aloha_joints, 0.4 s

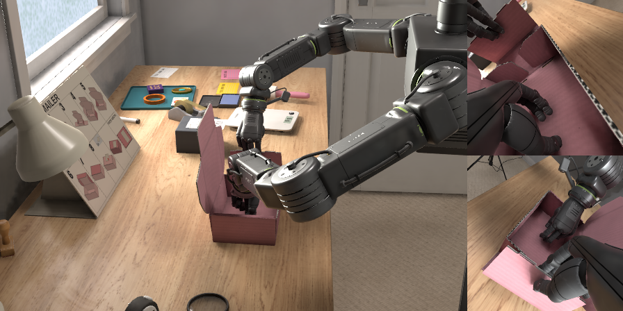R joints 79 47 -95 99 98 -57 -42, 479 -141 858, 0 -17 -99, 3 98 -17, 0, tips 13 33 104, 20 42 105, 6 43 105, -8 35 47, -18 35 43. L joints 63 32 -91 93 75 -45 -18, 466 26 766, -2 8 -100, -22 97 8, 28, tips 12 -19 104, 20 -60 105, 5 -60 105, -8 -34 56, -18 -33 50. Torso joints 699. Base. Camera 227 1391 1590, 18 -89 -43, -98 -19 -2
[1.094, 0.563, -1.590, 1.624, 1.315, -0.784, -0.320, 0.35, 0.012, -0.019, 0.104, 0.020, -0.060, 0.105, 0.005, -0.060, 0.105, -0.008, -0.034, 0.056, -0.018, -0.033, 0.050, 1.372, 0.822, -1.651, 1.725, 1.714, -0.995, -0.737, 0.00, 0.013, 0.033, 0.104, 0.020, 0.042, 0.105, 0.006, 0.043, 0.105, -0.008, 0.035, 0.047, -0.018, 0.035, 0.043, 0.699, 0.000, 0.000, 0.000]

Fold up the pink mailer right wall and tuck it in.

[1.085, 0.550, -1.605, 1.602, 1.303, -0.789, -0.322, 0.42, 0.012, -0.019, 0.104, 0.022, -0.072, 0.107, 0.005, -0.060, 0.105, -0.008, -0.034, 0.055, -0.017, -0.033, 0.050, 1.463, 0.638, -1.714, 1.708, 1.593, -1.120, -0.497, 0.00, 0.018, 0.066, 0.085, 0.013, 0.022, 0.094, 0.004, 0.029, 0.096, -0.009, 0.036, 0.047, -0.018, 0.034, 0.044, 0.698, 0.000, 0.000, 0.000]
